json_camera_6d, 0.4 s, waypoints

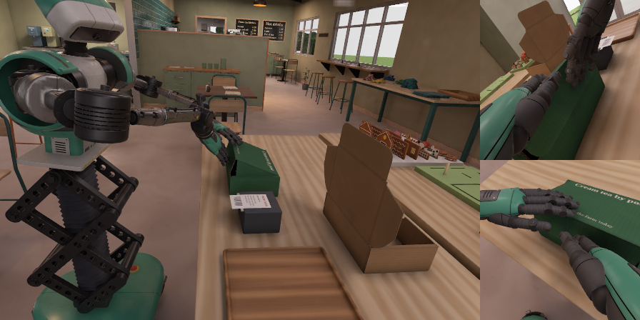R -145 -32 1017, -57 46 68, 81 22 54, 29, tips 55 104 74, 27 143 97, 5 153 103, -18 145 97, -40 122 85. L -86 -40 1151, 10 99 5, -74 4 68, 29, tips 55 -104 75, 27 -143 97, 4 -153 102, -17 -145 97, -40 -123 85. Base. Camera 1315, 5 -92 -39
{"right": {"position": [-0.145, -0.032, 1.017], "rotation": [-0.094, -0.860, 0.502, 0.814, 0.223, 0.536], "gripper": 0.029, "thumb": [0.055, 0.104, 0.074], "index": [0.027, 0.143, 0.097], "middle": [0.005, 0.153, 0.103], "ring": [-0.018, 0.145, 0.097], "little": [-0.040, 0.122, 0.085]}, "left": {"position": [-0.086, -0.040, 1.151], "rotation": [-0.670, 0.105, -0.735, -0.736, 0.037, 0.676], "gripper": 0.029, "thumb": [0.055, -0.104, 0.075], "index": [0.027, -0.143, 0.097], "middle": [0.004, -0.153, 0.102], "ring": [-0.017, -0.145, 0.097], "little": [-0.040, -0.123, 0.085]}, "base": [0.000, 0.000, 0.000]}

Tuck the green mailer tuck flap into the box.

{"right": {"position": [-0.173, -0.031, 1.002], "rotation": [-0.091, -0.860, 0.502, 0.814, 0.226, 0.535], "gripper": 0.030, "thumb": [0.056, 0.103, 0.075], "index": [0.027, 0.143, 0.097], "middle": [0.003, 0.155, 0.100], "ring": [-0.018, 0.145, 0.097], "little": [-0.040, 0.123, 0.085]}, "left": {"position": [-0.096, -0.018, 1.160], "rotation": [-0.674, 0.120, -0.729, -0.730, 0.047, 0.682], "gripper": 0.029, "thumb": [0.055, -0.104, 0.075], "index": [0.026, -0.142, 0.098], "middle": [0.004, -0.153, 0.102], "ring": [-0.018, -0.145, 0.097], "little": [-0.040, -0.123, 0.086]}, "base": [0.000, 0.000, 0.000]}
